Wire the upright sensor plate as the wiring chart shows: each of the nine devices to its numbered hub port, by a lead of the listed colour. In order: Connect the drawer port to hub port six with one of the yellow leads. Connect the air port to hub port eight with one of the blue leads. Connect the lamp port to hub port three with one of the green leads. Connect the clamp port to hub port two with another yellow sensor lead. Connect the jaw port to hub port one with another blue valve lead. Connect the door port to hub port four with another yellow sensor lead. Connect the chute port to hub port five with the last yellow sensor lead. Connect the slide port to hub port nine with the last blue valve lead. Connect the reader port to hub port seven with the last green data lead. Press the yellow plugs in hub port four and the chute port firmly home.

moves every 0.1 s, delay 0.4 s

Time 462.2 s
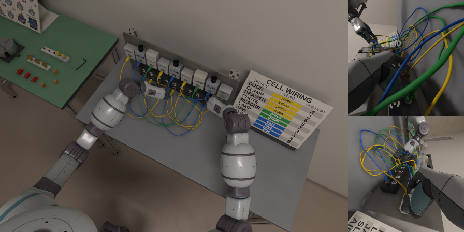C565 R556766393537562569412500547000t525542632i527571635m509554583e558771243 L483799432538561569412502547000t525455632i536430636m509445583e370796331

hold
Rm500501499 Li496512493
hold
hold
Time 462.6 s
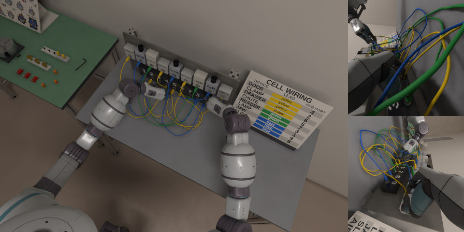C565 R556766393537562569412500547000t525542632i527571635m509554580e558771243 L483800431538561569412502548000t523457633i532431635m509445579e370796331

hold
hold
R502503503 L503500502e504501499
R500502499 L502499498
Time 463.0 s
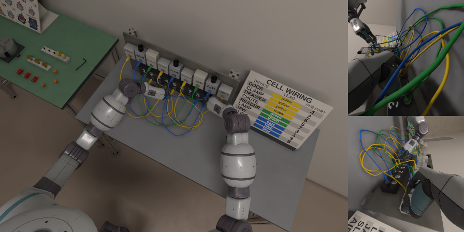C565 R556766393537562569412500547001t525542632i527571635m509555579e558771243 L483800431538561569412502547000t521455632i532433634m509444579e369796331

L502500498t505484492i498513493
R500501499500500500500
hold
Rt501515493i503486492 Lt506484493i498511494
L503498498t505484493i499509495
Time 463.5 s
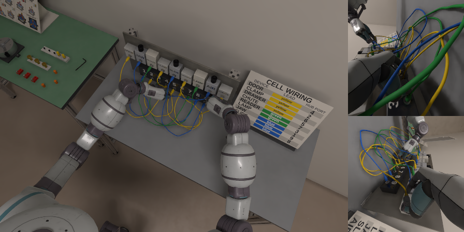C565 R556766393537562569412500547001t525542633i527571635m509555579e558771242 L483800431538561569412502547000t521455632i532433634m509444579e369797330

Rt501516492i502485491
Lt505484493i502512493
hold
Rt502513494i503488493 Lt505483492
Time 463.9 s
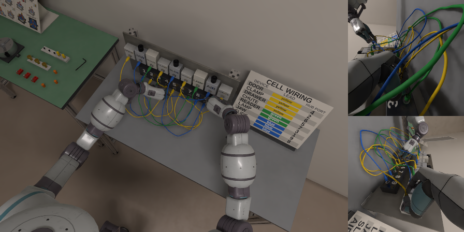C565 R556766393537562569412500547001t525542633i528571636m509555579e558771242 L482800431538561569412502547000t522451631i531439632m509444579e369797330

R501500501t501506498i501494497 Lt504487494i501508494m500500502
Rt500499500i499500500 L502497501t503498498i499498498m500501507
Ri499501500 L502496501t502508501i498489501m500501511
R501500502t500499500 Lt502510501i497486502m500499509
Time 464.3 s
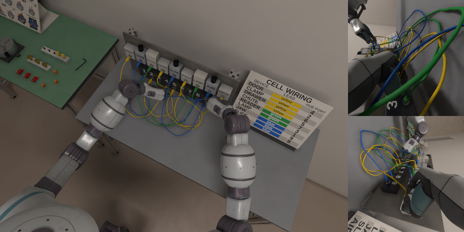C565 R556766393537562569412500547001t524543633i527572636m509555579e558771242 L482801431539561569412502548000t522450632i529438634m509444579e369797329

Rt500498500i500502500 Lt501510502i498486502m500500507
Rt500497500i500503500 Li497488502
Rt499496500i499504500 Lt500502500i498496500
Rt500498500
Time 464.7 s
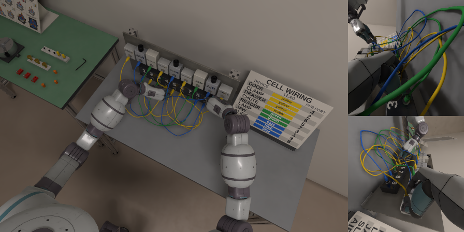C565 R556766393537562569412500547002t524542633i527572636m509555579e558771242 L482801431539561569412502548000t524453632i529434633m509446587e369797330

Rt500501500m500499505 Li500501500
Rm500500507 Lt500499500i499500500
Ri500500499m500500507 L500499500t500495500i500504500
Rm500500508 L501498500t500496500i501505500
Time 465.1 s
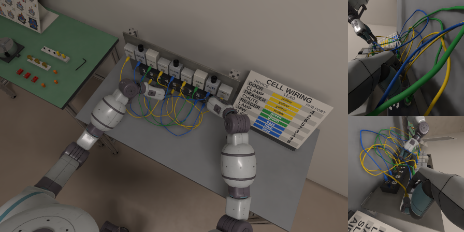C565 R556766393537562569412500547007t523538633i526576636m509555579e558771242 L483799431539561569412502548006t524460633i526421635m509446592e369797330

Rm500500506 L501497500
Rm500500505 Lt500502500i501505500
L501499500i500505500
L501500502t500501500i500501500
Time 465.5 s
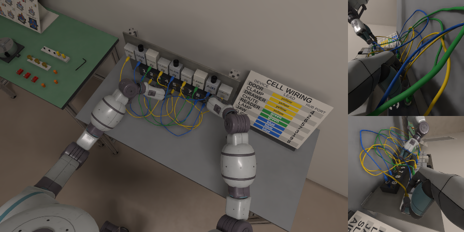C565 R556766393537562569412500547006t524540633i526577635m509555587e558771242 L483799431539561569412502548001t524457633i526425635m509446592e369797330

L501501503t500495498i500503498m500500499
L501501504t500494498i501504498m500501496
Rt501500500m500500501 L502501504t500494498
L502501505t500493498i501505498m500500496
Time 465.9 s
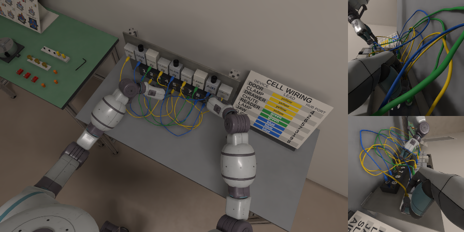C565 R556766393537562569412500547006t524540633i526577635m509555592e558771242 L483799431539561569412502548001t525459633i527429636m509446592e370797330

Li501506497m500500496
Lt500492497m500500496
Li501507497m500500496
Lt500491497
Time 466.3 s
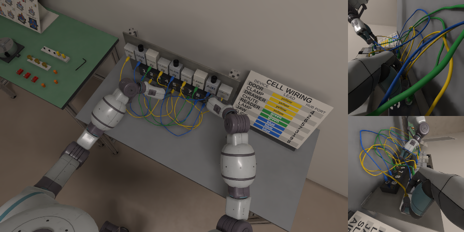C565 R556766393537562569412500547006t524540633i526577635m509555593e558771242 L483799431539561569412502548000t525458633i527428635m509446589e370796330

Li501508496m500499498
L501501502t500493497i501506497m500499500
L500500501t500498499i500501499m500500505
R498497497 L497495495t500502500i500497500m500500508
R495492491 L493488488t499503500i499495500m499499508
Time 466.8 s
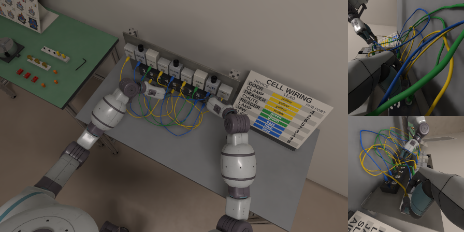C565 R556766393537562569412500547006t524540633i526577635m509555593e558771242 L483799432539561569412502548000t525457633i527428635m509446583e370796331

R492487484 L485481480m499500505
R490486479 L478477475m500500503
R487487475 L474476472
R485490472 L472476470e472505490
R484493470500499500500 L471476469e473505489
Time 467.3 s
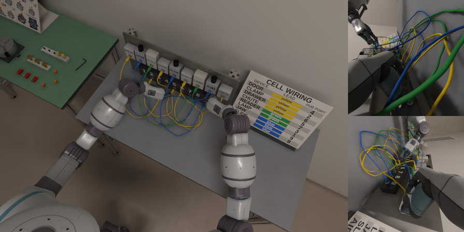C565 R555765392537562569412500547006t524540633i526577635m509555593e559771241 L482797429539561569412502548003t524459633i527425635m509445590e368797330

R484494468500498501500 L471476468
R484496467500497502500 L472478467499501500500
R485498467501497502500 L472479466499502500500
R486501467501497502500e503506470 L469481468499503499500e470500489
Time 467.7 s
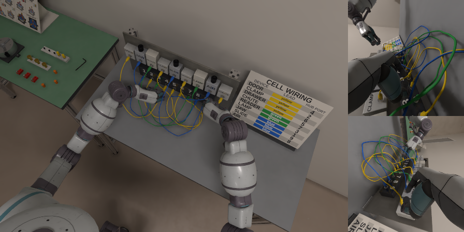C565 R550759382537562570412500547006t524540633i526577635m509555593e561771233 L472787418538561569412502548006t524460633i526423635m509445593e357799326

R486502466500497501500e503505469 L465483471499504499500e468500487
R486504466500496501500 L460486479498504499500
R487504466500496502500 L455489487498504499500
R488506467500497502500 L452493494499503499500
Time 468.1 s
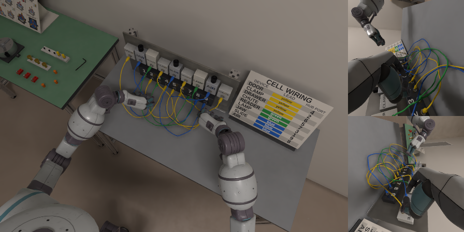C565 R542758366533561572410498544006t524540633i526577635m509555593e564773218 L458776402540561568413502549006t524460633i526423635m509445593e341800320

R488505468500497502500 L450496500499503499500e465493485
R489505471500497502500 L452498504499504499500e470493485
R491504474500497501500 L455499506499503499500e473493487
R492504478 L460499506499502500500e477493489
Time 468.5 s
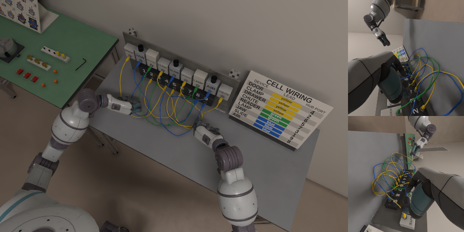C565 R536759352529561574408496539006t524540633i526577635m509555593e566774204 L441771394545561565416504554006t524460633i526423635m509445593e325798315

R494504481500499501500 L466500505499502500500
R495502485500499501500 L473499504
R496503489 L480501503499501500500
R497502494500499500500 L489500502
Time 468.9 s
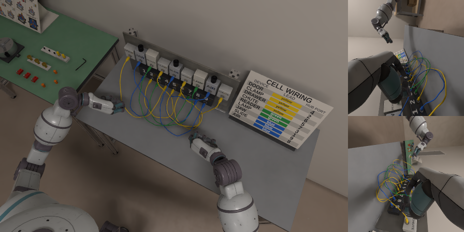C565 R532760341525561575407494536006t524540633i526577635m509555593e566773194 L424769394548561563418506557006t524460633i526423635m509445593e316796310

R499501498 L495500502
hold
hold
hold
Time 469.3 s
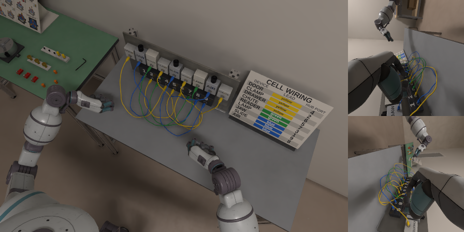C565 R529762334524561575407493535006t524540633i526577635m509555593e566771186 L412769396550561561420507559006t524460633i526423635m509445593e309794306

hold
hold
hold
hold
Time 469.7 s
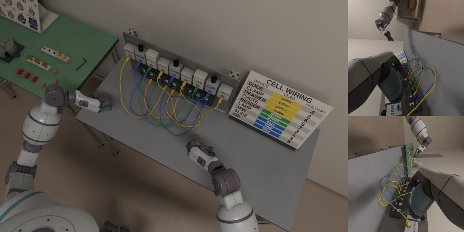C565 R529762334523561575406493534006t524540633i526577635m509555593e566771186 L411769396550562561419507559006t524460633i526423635m509445593e309793306

hold
hold
hold
hold
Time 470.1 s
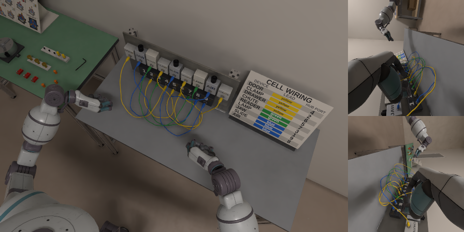C565 R529762334523561575406493534006t524540633i526577635m509555593e566771186 L411769396550562561419507559006t524460633i526423635m509445593e309793306

hold
hold
hold
hold
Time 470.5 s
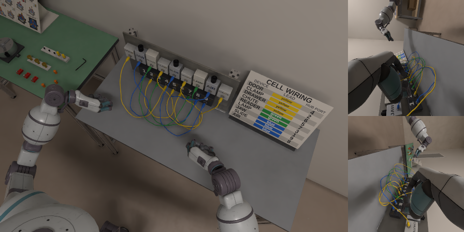C565 R529762334523561575406493534006t524540633i526577635m509555593e566771186 L411769396550562561419507559006t524460633i526423635m509445593e309793306

done
